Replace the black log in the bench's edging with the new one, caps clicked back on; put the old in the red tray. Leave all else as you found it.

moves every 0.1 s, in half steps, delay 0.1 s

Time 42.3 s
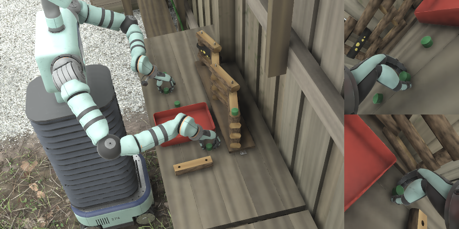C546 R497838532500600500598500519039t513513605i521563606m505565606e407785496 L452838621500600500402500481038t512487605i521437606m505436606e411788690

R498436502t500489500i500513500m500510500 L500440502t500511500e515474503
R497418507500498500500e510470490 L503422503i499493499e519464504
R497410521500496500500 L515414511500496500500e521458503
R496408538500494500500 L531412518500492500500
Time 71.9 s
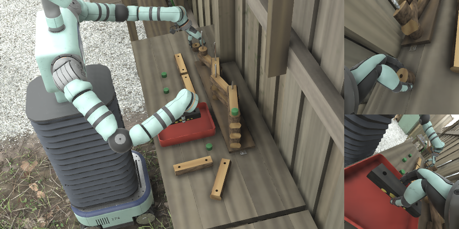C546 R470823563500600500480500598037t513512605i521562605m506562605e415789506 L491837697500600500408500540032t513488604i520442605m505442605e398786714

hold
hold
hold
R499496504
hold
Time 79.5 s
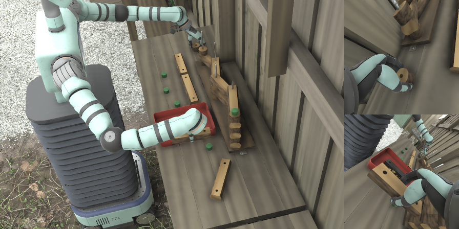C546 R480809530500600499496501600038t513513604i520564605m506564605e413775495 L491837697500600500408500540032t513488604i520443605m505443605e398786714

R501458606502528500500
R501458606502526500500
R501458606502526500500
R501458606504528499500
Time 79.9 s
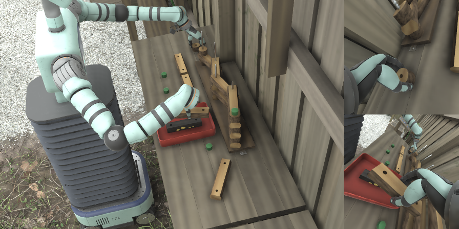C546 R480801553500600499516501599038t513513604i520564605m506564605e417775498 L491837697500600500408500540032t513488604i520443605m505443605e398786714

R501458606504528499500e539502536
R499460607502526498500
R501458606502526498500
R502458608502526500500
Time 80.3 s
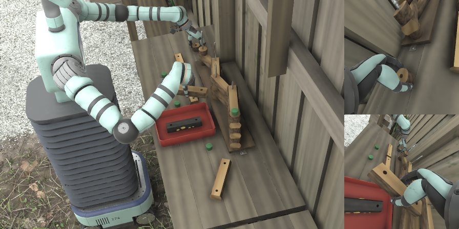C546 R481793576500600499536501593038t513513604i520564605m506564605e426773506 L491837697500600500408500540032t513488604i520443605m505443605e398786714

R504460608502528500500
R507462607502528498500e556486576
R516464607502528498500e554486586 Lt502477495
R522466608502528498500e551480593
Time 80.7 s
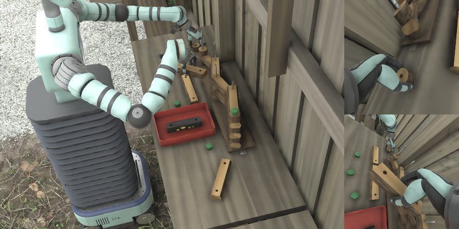C546 R483785600500600499555501584038t513513604i520564605m506564605e438769521 L491837697500600500408500540032t513488605i520443605m505443605e397786714

R526470607502526498500e546478598
R532474606502526498500
R538476604502528498500
R543480601502528498500
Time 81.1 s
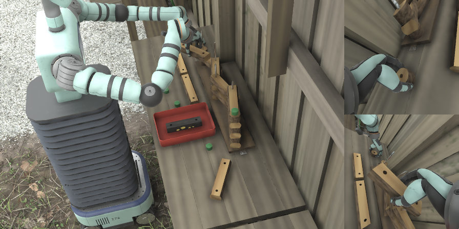C546 R492780625500600500573500569038t513513604i520564605m506564605e447763543 L491837698500600500408500540032t513488605i520443605m505443605e397786714

R545482599500526498500
R545484599500526498500
R544488597502528498500
R540496585501526496500
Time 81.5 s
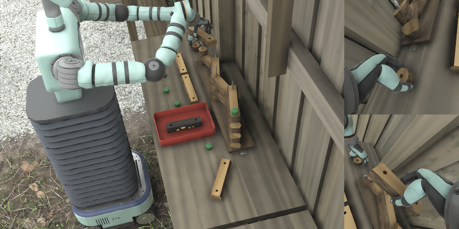C546 R502778647499600500585501553038t513513604i520564605m506564605e448755569 L491837698500600500408500540032t513488605i520443605m505443605e397786714

R525514558501516496500
R512528528
R506520507502502498500
R500506498
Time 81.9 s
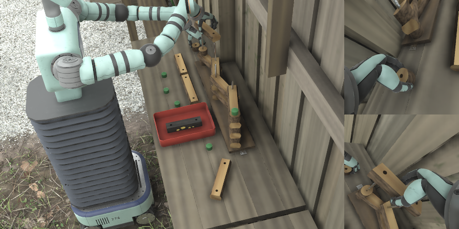C546 R505782653500600500587500549038t513513604i520564605m506564605e445753580 L490837698500600500408500540032t513488605i520443605m505443605e397786714

hold
R498498498500500498500
hold
hold
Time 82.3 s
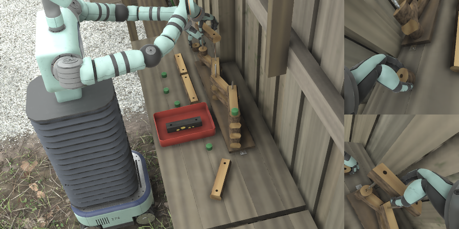C546 R505783653501600500587499548038t513513604i520564605m506564605e445753580 L491837698500600500408500540032t513488605i520443605m505443605e397786714

hold
hold
R496496493
hold
R497496495
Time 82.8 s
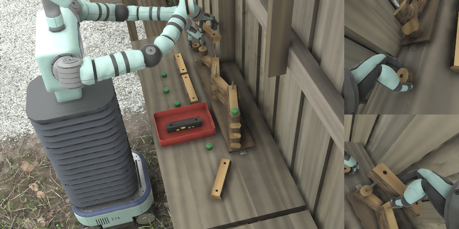C546 R505783653501600500587499549038t513513604i520564605m506564605e445753579 L491837698500600500408500540032t513488605i520443605m505443605e397786714

R497496495
hold
hold
R497506497502500502500
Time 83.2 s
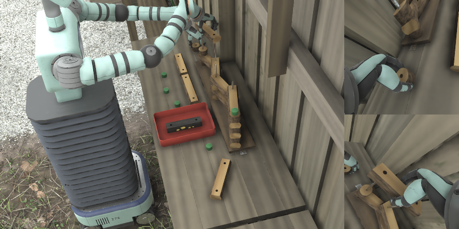C546 R505783652501600500587499549038t513513604i520564605m506564605e445754579 L491837698500600500408500540032t513488605i520443605m505443605e397786714

R497518495
R497522495
R499522496502500500500
R497528497
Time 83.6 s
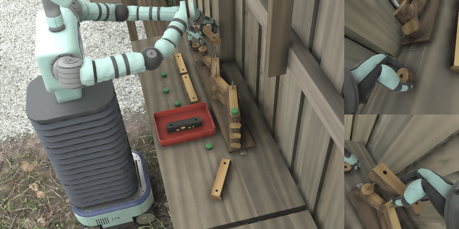C546 R505788652500600501587499549038t513513604i520564605m506564605e445757578 L491837698500600500408500540032t513488605i520443605m505443605e397786714

R497530497
R497518497
hold
R497498497
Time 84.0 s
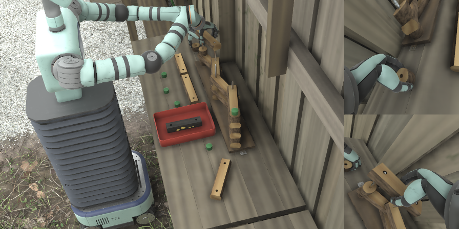C546 R505793652500600501587499549038t513513604i520564605m506564605e444760578 L491837698500600500408500540032t513488605i520443605m505443605e397786714

hold
Rt500517497i500491498m499491498
hold
R497498497 Lt500477495i499509498
R497514497
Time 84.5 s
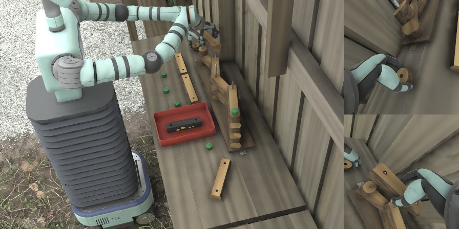C546 R505793652500600501587499549038t512513604i520564605m505564605e444760578 L491837698500600500408500540032t513488605i520443605m505443605e397786714

R495532497
R495540497
R497544497
R497544497
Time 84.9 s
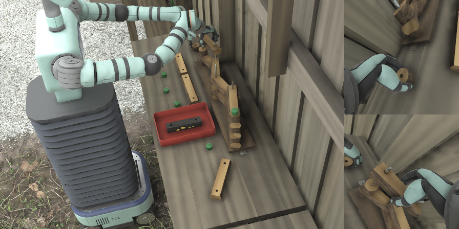C546 R505801652500600501587499548038t512513604i520564605m505564605e443764578 L491837698500600500408500540032t513488604i521442606m505443605e397786714

R497542497
R497534497
R495524497
R497512497
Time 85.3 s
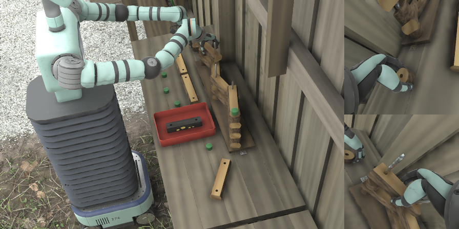C546 R505811652500600501587499548038t512513604i520564605m505564605e442768578 L491837698500600500408500540032t513488604i521442606m505443605e397786714

R497500497
hold
hold
Rt501513498i500494499m500494499
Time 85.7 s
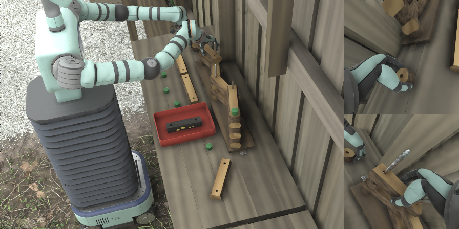C546 R505811652500600501587499548040t513512605i521564605m505565606e442768578 L491837698500600500408500540032t513488604i521442606m505443605e397786714

Rt500504500i500498500m500498500
R497496497t500499500i500501500m500501500
Rt500499500i500501500m500501500
Rt500498500i500502500m500502500
Rt500498500i500502500m500502500
Rt500495500i500506500m500506500
R498490498t500490500i500511500m500511500
R498468498i500511500m500511500
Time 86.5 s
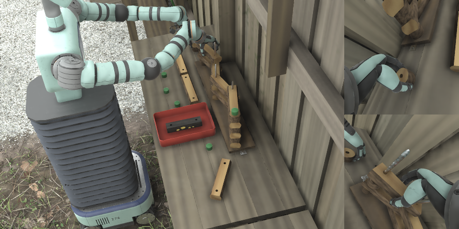C546 R505811652500600501587499549049t513508605i521570605m505570606e442768578 L491837698500600500408500540032t513488604i521442606m505443605e397786714

R497444497 Lt502477496i498510498
R497420497
R497404497i499501500
R497400497
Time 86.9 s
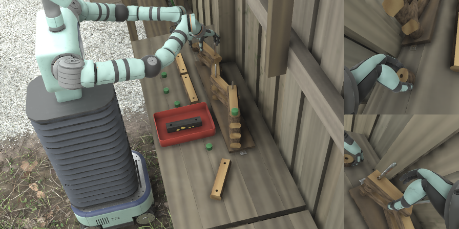C546 R505797652500600501587499549066t513500605i521579605m505579606e444761578 L491837698500600500408500540032t513488605i520443606m505443605e397786714

R492402493e509446502
R472424474500504500500
R448450452500508500500
R432484433498512500500
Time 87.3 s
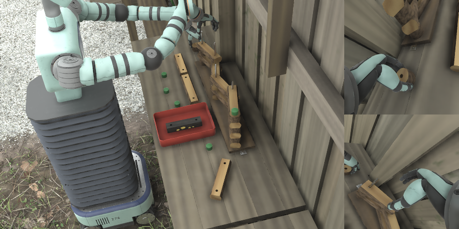C546 R501780649501600501588499547066t513500605i520579605m505579605e447756571 L491837698500600500408500540032t513488605i520442606m505443605e397786714

R426514426498514502500
R428538426498514502500
R437556430498514502500
R452576439498514502500
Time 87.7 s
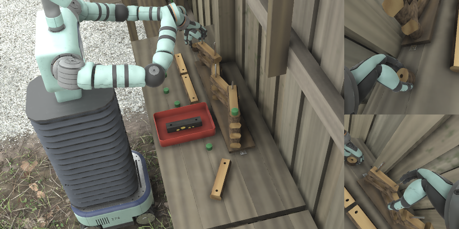C546 R486784634501600501593498538066t513500605i520579605m505579605e447765553 L490837698500600500408500540032t513488605i520443606m505443605e397786714

R468592448498514502500
R480600457498514502500
R488600464498514502500
R493598469498514502500
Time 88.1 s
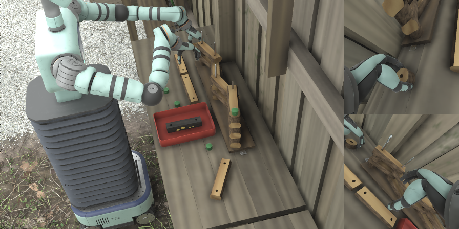C546 R480804623500600500596500528066t513500605i520579605m505579605e442777544 L490837698500600500408500540032t513488605i520443606m505443605e397786714

R494592473500512500500
R494572481500508500500
R495552489
R497528495
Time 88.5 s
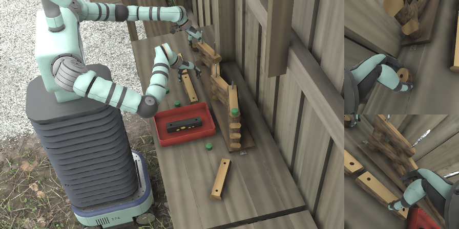C546 R479823618500600500598500520066t513500605i520579605m505579605e437786541 L491837698500600500408500540032t513488605i520443606m505443605e397786714

hold
hold
hold
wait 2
R500496502
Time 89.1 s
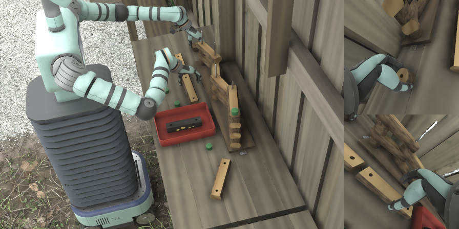C546 R479825618500600500598500520066t513500605i520579605m505579605e437786541 L491837698500600500408500540032t513488605i520443606m505443605e397786714

hold
hold
hold
R498522500500498500500t500505500i500495500m500495500
R498546500e494512501
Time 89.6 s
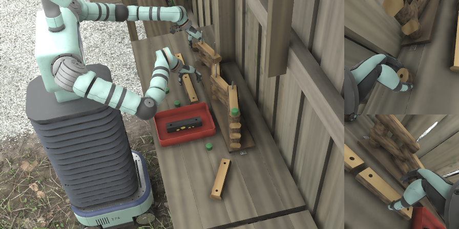C546 R480826618500600500598500520066t513500605i520579605m505579606e437787541 L491837698500600500408500540032t513488605i520443606m505443605e397786714

R498550500i500495500m500495500
R500542498t500504500i500495500m500495500
R500524498t500504500i500495500m500495500
R498506498t500504500i500495500m500495500 Lt500477495
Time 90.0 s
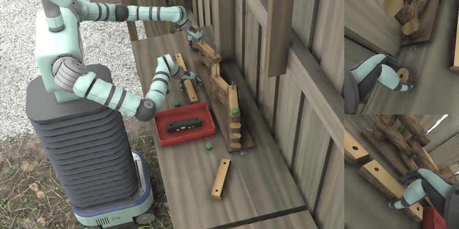C546 R480837619499600500598501521052t513506605i520571605m505571606e435790542 L491837698500600500408500540032t513488605i520443606m505443605e397786714

Rt500504500i500495500m500495500
Rt500504500i500495500m500495500
Rt500504500i500495500m500495500
Rt500499500i500495500m500494500
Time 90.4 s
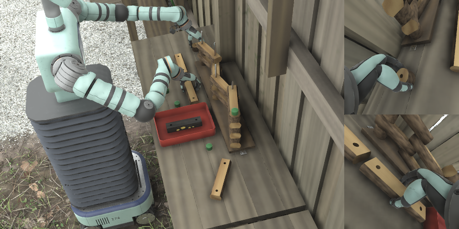C546 R480837619499600500598501521043t513510605i520566605m505566606e435790542 L490837698500600500408500540032t512488605i520443606m505443605e397786714

Ri500495500m500494500
Rt500505500i500499500m500499499
Rt501514499i500498500m500498499
Rt501520497i500496499m500496498
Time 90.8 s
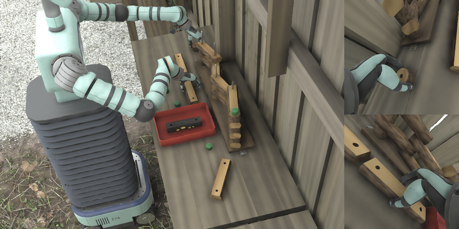C546 R480837619499600500598501521041t513509605i520563606m505563605e435790542 L491837698500600500408500540032t512488605i520443606m505443605e397786714

Ri499493499m500493498
Rt501518497i499490498m500490497
Rt501517497
hold
R498494498 L498494498t502479495i499509497m500511495
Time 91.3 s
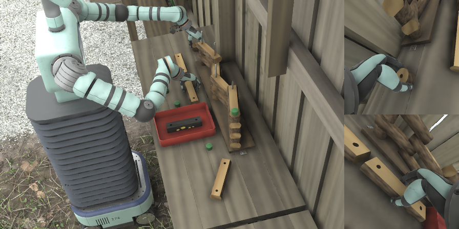C546 R480837619499600500598501521038t513513605i520563605m506564605e435790542 L491837698500600500408500540032t512488605i520443606m505443605e397786714

R498480498 L498480498t502481496i499508498m500510496
R498464498 L498460498t502482496i499507498m500509496
R498444498 L497436497t501483497i499506499m499508497
R500424498 L495418497t501484498
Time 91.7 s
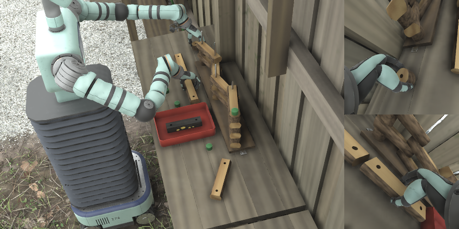C546 R480832619499600500598501521038t513513605i520563605m506563605e436788541 L491832697500600500408500540033t513488604i520443606m506443605e397783717

R500416500 L487410489
R500412500500502498500e521460503 L478406476
R503406497500506500500e524454507 L467408464t501482497i499507498m500509497
R508398498500510500500e525450513 L457408454t501480497i499508498
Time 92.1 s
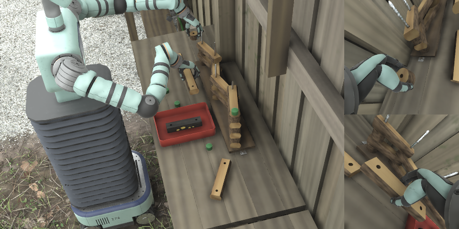C546 R480814619500600500598500520038t513512605i520563605m506563605e441779541 L488812694500600500408500540033t513488605i520442606m505443605e396776723

R510396500500512500500e525446519 L454410449t501480496m500510496
R516398498500514500500e525440521 L459410446
R531404499500514500500 L474410440
R546412502500514500500 L492414434
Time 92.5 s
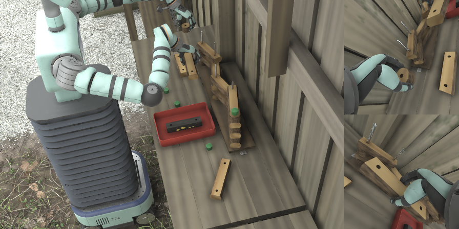C546 R484792619500600500599500510038t513512605i520563605m506563605e446766546 L479793683501600500408500540033t513488605i520442606m505443605e396767726

R565430506500514500500 L526426435
R582450508500514500500 L560444437
R588468509500512500500 L578462444t500483497i499507498m500509497
R582486508500510498500 L581480451t500481497i499508498
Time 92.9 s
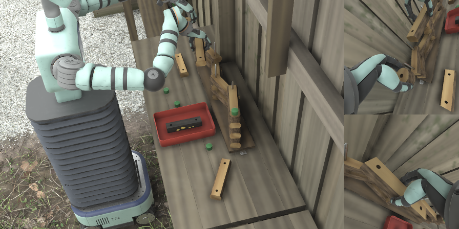C546 R500779621499600500600501500038t513512605i520563605m506563605e449757556 L487779670499600500408500540033t513488605i520442606m505443605e410759714

R557508506499508496500 L558506467
R527522502 L529524481
R506518501 L508518492
L500506498t501484497i499507498m500509497
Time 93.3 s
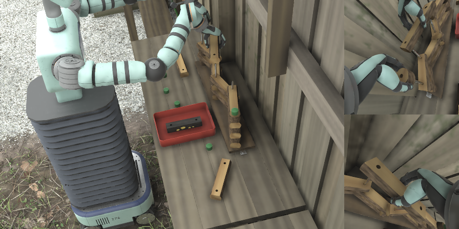C546 R511782622499600499600501495038t513512605i520563605m506563605e449756561 L499782663499600500408500540033t512488605i520442606m505442605e415759706

Lt501486498i499506499m500507498
R498498498
Li499505499
hold
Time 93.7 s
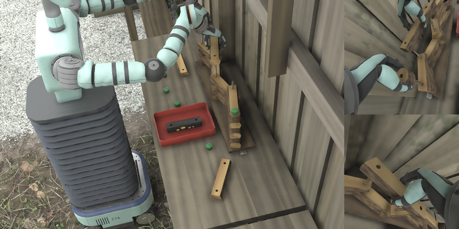C546 R511782622500600499600500495038t513512605i520563605m506563605e448756561 L499782663500600500408500540033t512488605i520442606m506442605e415759706

L498496498
hold
hold
R496496499
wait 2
R495508497502500502500 L498508498
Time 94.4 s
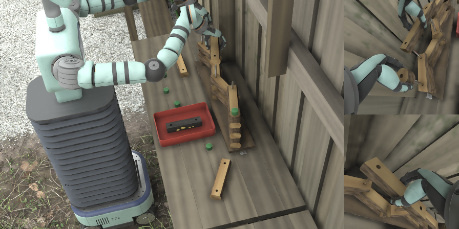C546 R511782622500600499600500495038t513512605i520563605m506563605e448756561 L499782663500600500408500540033t513488605i520442606m506442605e415759706

R495520497 L498520500
R497522497 L498524500
R498522498 L498524500
R498528498 L496528499
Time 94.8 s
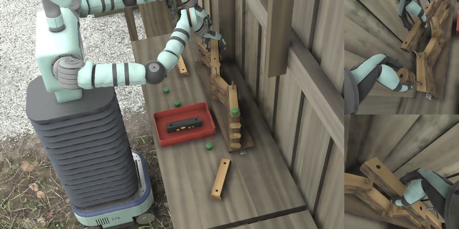C546 R511787622499600500600501495038t513512605i520563605m506563605e448760560 L499787664500600500408500540033t513488605i520442606m506442605e415762706

R496528499 L496530499
R496518499 L498518498
L498504498
hold
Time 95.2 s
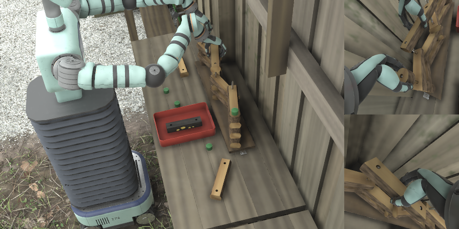C546 R511792622499600500600501495038t513512605i520563605m506563605e448762560 L499792664500600500408500540033t513488605i520442606m506442605e414765706

hold
R498512498 L496512499
R498528498 L496528499
R496534499 L498536498
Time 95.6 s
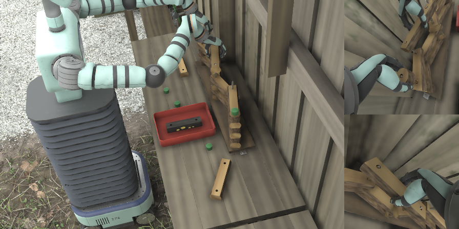C546 R511795622499600500600501495038t513512605i520563605m506563605e447764560 L499795664500600500408500540033t513488605i520442606m506442605e413767706

R496534499 L498534498
R496528501 L498528498
R496518499 L498520498
R496508499
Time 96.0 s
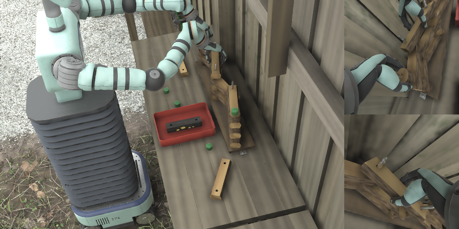C546 R511802622499600500600501495038t513513605i520563605m506563605e446767560 L499802663500600500408500540033t513488605i520442606m506442605e413770705

R498500498 L496500499
hold
hold
Rt501513498i500493499m499493499 L498496500t501489499i500504499m499506498
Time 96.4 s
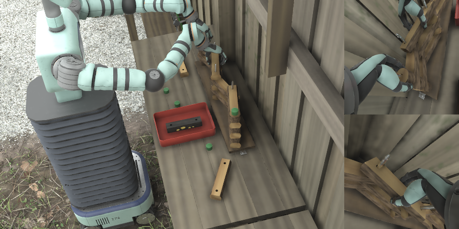C546 R511803622499600500600501495038t513512605i520563605m505564605e446767560 L499803664500600500408500540033t513488605i520442606m505442605e412771705

Rt500504500i500497500m500498500 L498494500t500496500i500502500m500502500
Rt500499500i500501500m500501500 Lt500501500i500499500m500499500
Rt500499500i500501500m500501500 Lt500501500
R496496499t500499500i500502500m500502500 L498496498t500501500i500498500m500498500
Rt500498500i500502500m500502500 Lt500502500i500497500m500498500
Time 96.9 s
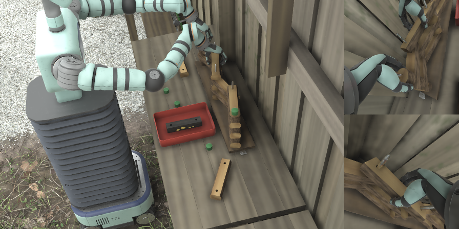C546 R511803622499600500600501495042t513510605i520565606m505565606e446767560 L499803664500600500408500540037t513490605i520440606m505440605e413770705

R498496498t500495500i500507500m500506500 Lt500505500i500493500m500493500
R498492498t500490500i500511500m500511500 L498492498t500509499i500486499m500487499
R498470498i500511500m500511500 L498470498t500512499i500483499m500484499
R498446498 L498444498t500507500m500488500
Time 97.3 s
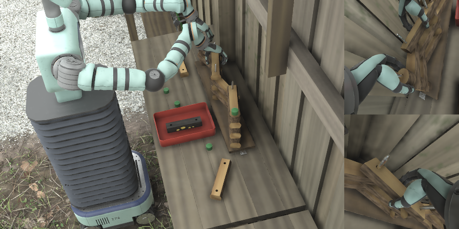C546 R511800622499600500600501495061t513502605i520576606m505575606e447766560 L499800664500600500408500540058t512498604i520427606m505428605e413769705

R496424499 L496422499t500502500i500494500
R495408497 L494410499
R488408484 L479410498500496500500
R480422466500502500500e506466472 L458424497500490500500
